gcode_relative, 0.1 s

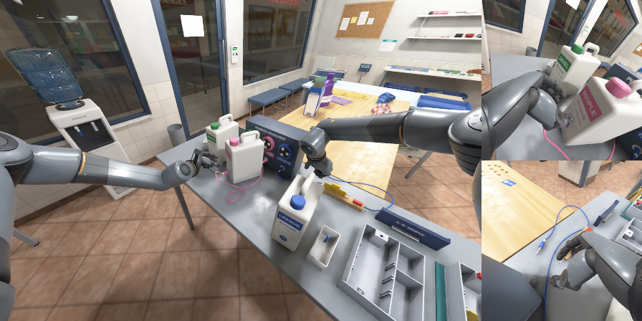R 677 -295 991, 48 13 -87, -26 -93 -28, 20, tips 17 19 124, 26 69 125, 6 44 75, -13 40 67. L 684 136 1016, 45 -73 -51, -83 -56 8, 34, tips 18 -21 124, 26 -72 124, 6 -72 124, -13 -40 66. Base. Camera 136 3 1475, 77 3 -63, 4 -100 0

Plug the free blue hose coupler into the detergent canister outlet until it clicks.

T1 G91 G1 X3.9 Y-11.6 Z-4.6 A-1.6 B-0.2 C6.6 S10.1
T1 M100 (thumb) 0.0 0.9 -1.0
T1 M100 (index) -1.2 -9.0 -2.0
T1 M100 (middle) 0.0 0.3 -1.5
T1 M100 (ring) 0.1 0.1 -1.0
T2 G91 G1 X0.0 Y0.0 Z0.0 A0.0 B0.0 C0.0 S34.3
